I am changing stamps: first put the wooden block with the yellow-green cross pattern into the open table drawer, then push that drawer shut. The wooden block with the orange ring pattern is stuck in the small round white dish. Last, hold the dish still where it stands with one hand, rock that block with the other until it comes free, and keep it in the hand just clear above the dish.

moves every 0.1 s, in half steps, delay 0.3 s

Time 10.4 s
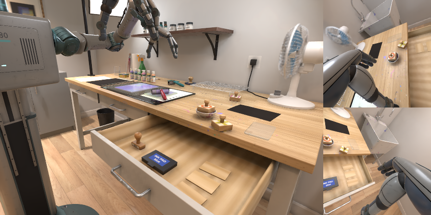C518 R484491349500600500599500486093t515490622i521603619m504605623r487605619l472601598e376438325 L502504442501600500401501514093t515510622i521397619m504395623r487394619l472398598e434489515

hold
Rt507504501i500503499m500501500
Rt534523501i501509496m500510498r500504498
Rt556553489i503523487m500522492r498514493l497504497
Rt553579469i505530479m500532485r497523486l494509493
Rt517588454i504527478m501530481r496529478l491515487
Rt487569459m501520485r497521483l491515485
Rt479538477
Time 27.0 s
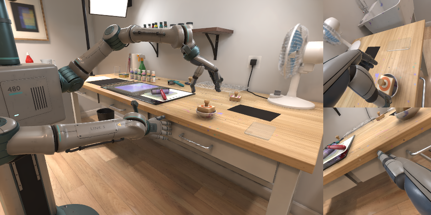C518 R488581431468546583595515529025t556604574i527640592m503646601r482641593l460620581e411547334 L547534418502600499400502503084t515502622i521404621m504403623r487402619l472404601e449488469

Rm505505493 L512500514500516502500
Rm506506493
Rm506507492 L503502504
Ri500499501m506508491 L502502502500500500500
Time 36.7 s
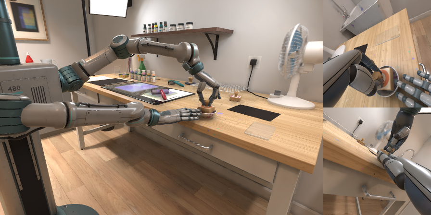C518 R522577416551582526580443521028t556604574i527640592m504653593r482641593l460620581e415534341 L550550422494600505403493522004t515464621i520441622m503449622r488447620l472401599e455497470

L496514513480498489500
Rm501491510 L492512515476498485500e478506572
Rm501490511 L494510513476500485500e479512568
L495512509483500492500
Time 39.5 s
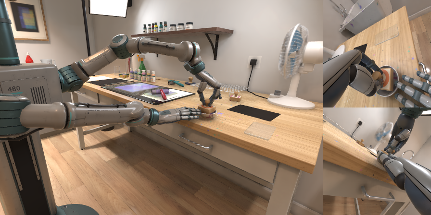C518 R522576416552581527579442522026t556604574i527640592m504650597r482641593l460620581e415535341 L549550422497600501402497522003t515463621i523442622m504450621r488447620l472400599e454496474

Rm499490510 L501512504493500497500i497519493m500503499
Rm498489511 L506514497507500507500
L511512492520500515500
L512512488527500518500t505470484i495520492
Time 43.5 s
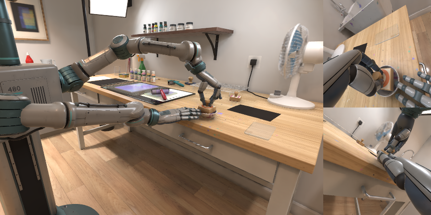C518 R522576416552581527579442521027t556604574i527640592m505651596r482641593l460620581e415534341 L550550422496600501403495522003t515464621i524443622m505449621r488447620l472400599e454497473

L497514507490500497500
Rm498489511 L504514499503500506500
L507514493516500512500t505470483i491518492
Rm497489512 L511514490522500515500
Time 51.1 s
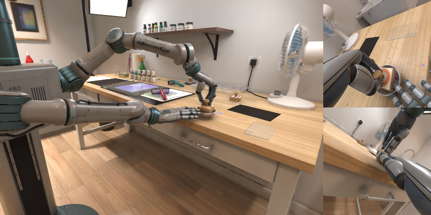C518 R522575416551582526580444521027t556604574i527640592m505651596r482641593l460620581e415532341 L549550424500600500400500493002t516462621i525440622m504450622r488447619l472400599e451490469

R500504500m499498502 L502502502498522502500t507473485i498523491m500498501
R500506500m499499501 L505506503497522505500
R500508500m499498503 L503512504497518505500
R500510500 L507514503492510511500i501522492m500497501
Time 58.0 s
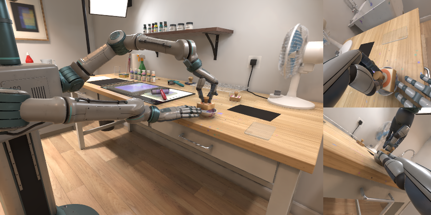C518 R521574416551582526580444522026t556604574i527640592m504650597r482641593l460620581e415531340 L549547424498600499400498510004t513464621i522441622m504450623r488448619l472404602e451492472

R454490486 L505492503i500520493l500502501
R449490485 L505492503500500498500t507474487m500499500
R454490486 L504492501t507473487
R464494489e484496470 L502494502m500501500l500502501
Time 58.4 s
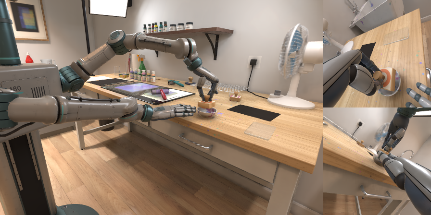C518 R513571414551582526580444521026t556604574i527640592m504650597r482641593l460620581e412529333 L550545425499600500400499510004t514464621i522440622m504449623r488448619l472406602e451491472

R477496493 Lt508473486
Lt508472485i497520492
Li496521492l501502501
Lt508471485
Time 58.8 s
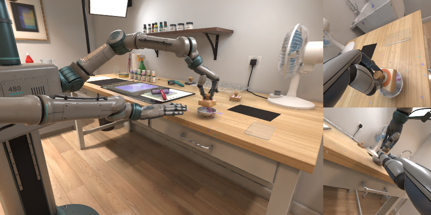C518 R505570411551582526580444521026t556604574i527640592m504650597r482641593l460620581e408527326 L551544425500600500400500510003t514463621i523440622m504449623r488448619l472408603e451491472

Li496522491
Li504523492m500498500l500502501
Li504525491
Lt504472486i504523492m501508495
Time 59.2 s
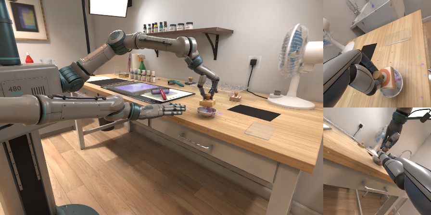C518 R505570411551582526580444522026t556604574i527640592m504650597r482641593l460620581e408527326 L551544425500600500400500510003t516463621i516439622m504451622r488448619l472410604e451491472

Lt503473486i504522492m501508495l500502501
hold
Lt503472485i501523491m500502498
Lm500502499l500502501
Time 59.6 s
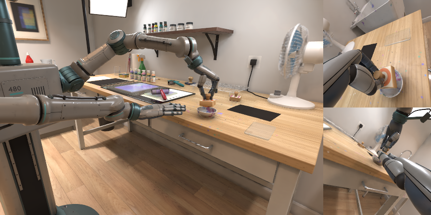C518 R505570411551582526580444522026t556604574i527640592m504650597r482641593l460620581e408527326 L551544425500600500400500510002t517463622i519440622m505454620r488448619l472412605e451491472

hold
Li498520492
Ll500502501
Li499522492
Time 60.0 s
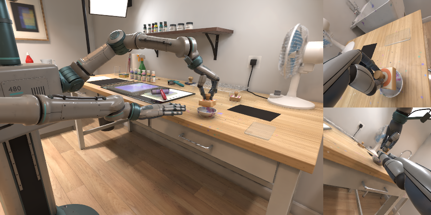C518 R505570411551582526580444522026t556604574i527640592m504650597r482641593l460620581e408527326 L551544425500600500400500510001t515463621i522441622m505453620r488448619l472415605e451491472

Lt505473486i503524491m500501500
Ll500502500
Lt503473486i503522492m500503498
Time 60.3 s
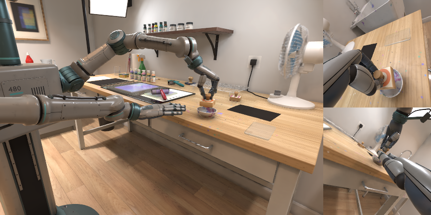C518 R505570411551582526580444522026t556604574i527640592m504650597r482641593l460620581e408527326 L551544425500600500400500510000t515463621i516440622m505454619r488448619l472416606e451491472

hold
hold
Lt508469485i491520492m500508498r500505500l501512502
hold
Lt510470485
Lt509471485i492524490
Lt509472485m499506497
Lt508471484i494526489m499506496l500499500
Li497528488
hold
Lm499503498l500499500
Lm499502499l500499500
Lt505470484l500499500
Lt505471484m499503498l500499500
hold
hold
hold
hold
hold
Lt505471484
hold
hold
Lt504471485
hold
hold
hold
hold
hold
hold
hold
hold
hold
Lt504472485
hold
hold
Lt503472485
Lm499502498
hold
Lm499500499
hold
hold
Lt505473486m499500500
hold
hold
hold
hold
hold
hold
Lt505474486m499500500
hold
hold
hold
hold
hold
hold
hold
Lt504474486
hold
hold
hold
hold
hold
Lm499500500
hold
hold
hold
Lm498499500
hold
hold
Lt505475487
hold
hold
hold
hold
Lt504474487
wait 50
Lt505475487
done
